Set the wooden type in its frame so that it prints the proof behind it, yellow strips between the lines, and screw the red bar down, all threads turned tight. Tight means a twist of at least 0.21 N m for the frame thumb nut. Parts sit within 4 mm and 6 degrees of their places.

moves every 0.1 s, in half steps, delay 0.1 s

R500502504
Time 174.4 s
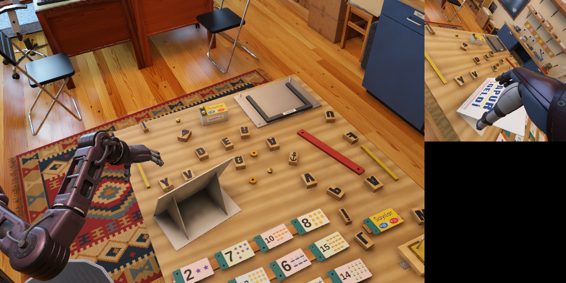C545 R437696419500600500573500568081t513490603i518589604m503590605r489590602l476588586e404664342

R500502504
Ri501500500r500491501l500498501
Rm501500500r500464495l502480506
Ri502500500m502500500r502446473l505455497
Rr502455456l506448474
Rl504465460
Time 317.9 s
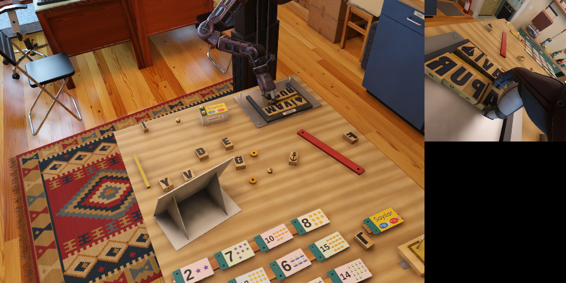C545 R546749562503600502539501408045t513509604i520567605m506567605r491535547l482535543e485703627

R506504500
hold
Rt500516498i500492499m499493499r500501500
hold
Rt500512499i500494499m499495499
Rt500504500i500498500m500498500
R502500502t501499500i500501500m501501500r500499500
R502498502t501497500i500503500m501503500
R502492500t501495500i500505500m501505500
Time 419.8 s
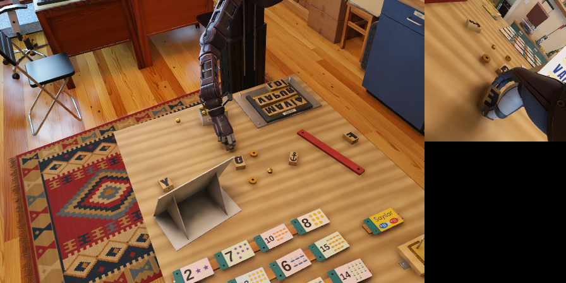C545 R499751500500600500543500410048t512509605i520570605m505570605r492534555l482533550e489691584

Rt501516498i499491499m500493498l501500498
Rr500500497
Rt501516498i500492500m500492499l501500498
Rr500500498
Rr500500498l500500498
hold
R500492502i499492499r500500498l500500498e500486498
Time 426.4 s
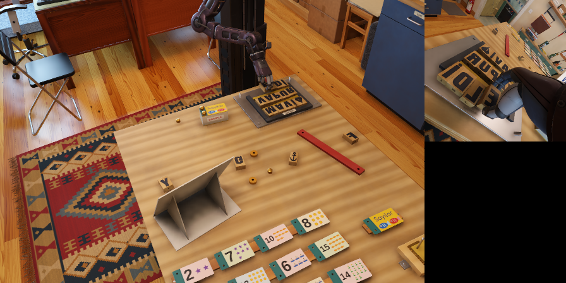C545 R543745581500600500540500408045t513510605i520568605m505568605r492535547l482535542e477697640

R508516499
R510510499
hold
hold
Rt501512499i500494500m500494499r500501499
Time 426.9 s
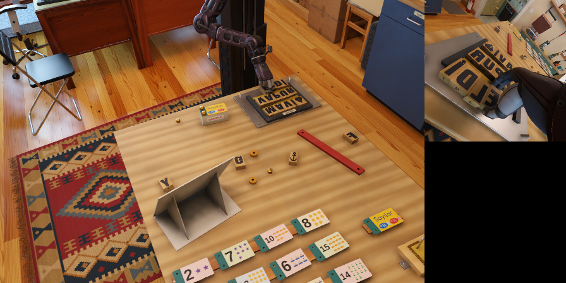C545 R544749581500600500540500408045t512510605i520568605m505568605r492535547l482535542e480698640

R504502502t500504500i500498500m500498500r500501500
R504498502t500499500i500501500m500501500r500499500
R502494502t500497500i500503500m500503500r500499500
R502478502t500495500i500505500m500505500
R500460496t501486500i500514500m500514500r500499503l501498502
R492454467500502500500t501488500i500512500m500512500l500498504e481484459
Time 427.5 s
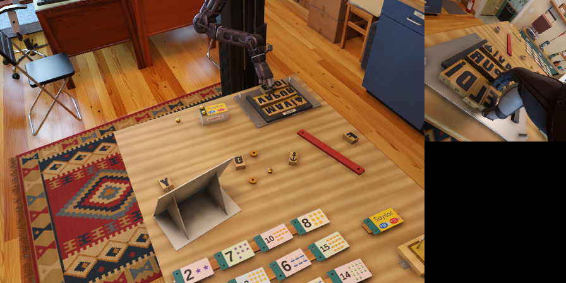C545 R545747581500600500540500408051t512507605i520571606m505571605r492535547l482535542e479698640

R483458435500504500500r500499506l500499503
R478474411500504500500t500498500l500500505
R473492402500506500500
R473498398500510500500t500501500r499500503
R473500400500512500500
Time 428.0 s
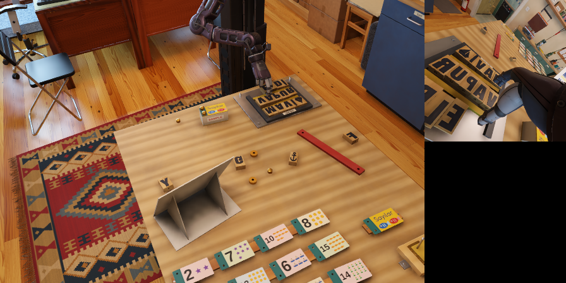C545 R540738566500600500537500407075t513495605i520583606m505583605r492534553l482533547e476693626

R473500402498514500500l500500501
R471500400498514500500r500500501
R471500398498516500500
R471502400500520500500
R473500402500522500500
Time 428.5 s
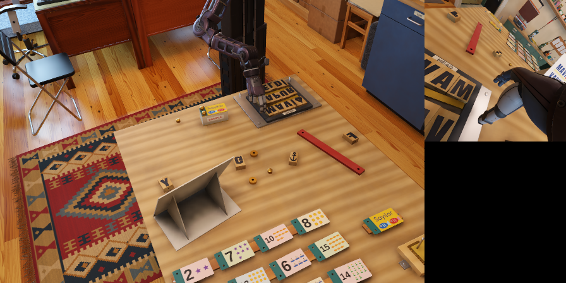C545 R531737535500600500524500403074t513496605i520583606m505583605r491534556l482533550e482691610

R473500402498522502500
R473500402498522502500
R473500406498522502500
R481502425498518500500
R486502449498514500500
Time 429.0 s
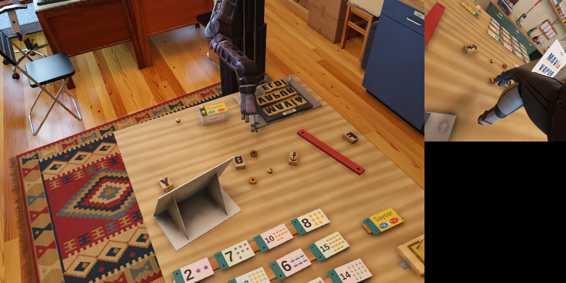C545 R523737508500600500504500400074t513496605i520583606m505583605r491534556l482533550e496687593

R494502474
hold
hold
hold
R500500502
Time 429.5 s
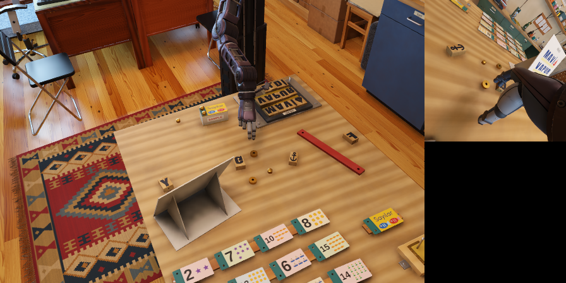C545 R521737501500600500498500400074t513496605i520583606m505583605r491534556l482533550e502684588

hold
hold
R498500502
hold
R500500502
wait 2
B499497501
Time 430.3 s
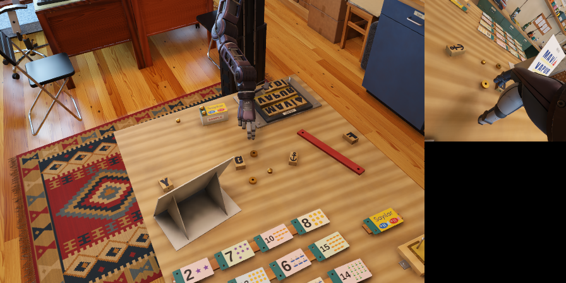C545 R521737501500600500498500400074t513496605i520583606m505583605r491534556l482533550e501684588

B496491505
B493481511
B490472517
B487464521
B484457524
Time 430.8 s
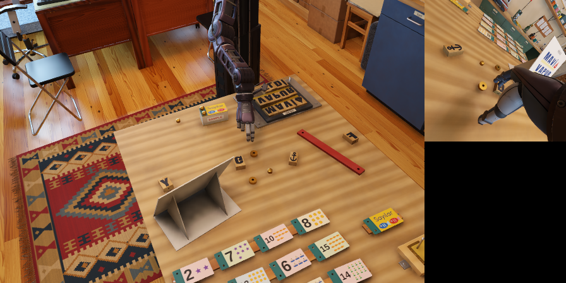C545 R519737497500600500502500400074t513496605i520583606m505583605r491534556l482533550e497684584

B482451528
B481448530
B481447531
B481447530
B482450529
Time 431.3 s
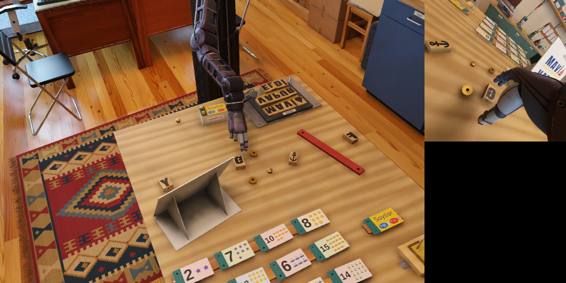C545 R511737485500600500513500401074t513496605i520583606m505583605r491534556l482533550e481684570

B483454526
B485461523
B488467519
B491476514
B495486508
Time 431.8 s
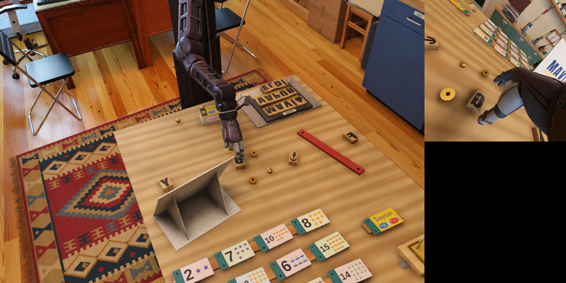C545 R506737475500600500521500402074t513496605i520583606m505583605r491534556l482533550e468684557

B498494504
hold
hold
hold
hold
